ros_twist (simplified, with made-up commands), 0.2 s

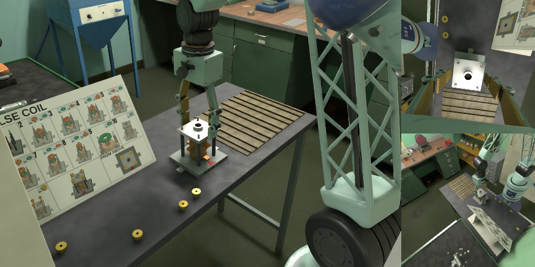R 534 -243 131, 0 0 -100, 98 -19 0, 106. Base. Camera 57 509 693, 44 -71 -55, -85 -53 0

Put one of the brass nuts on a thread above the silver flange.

twist: {linear: {x: 0.000, y: 0.000, z: 0.053}, angular: {x: 0.00, y: 0.00, z: 0.00}}
gripper: {position: 0.106}
cmd_vel: {linear: {x: 0.000, y: 0.000}, angular: {z: 0.00}}
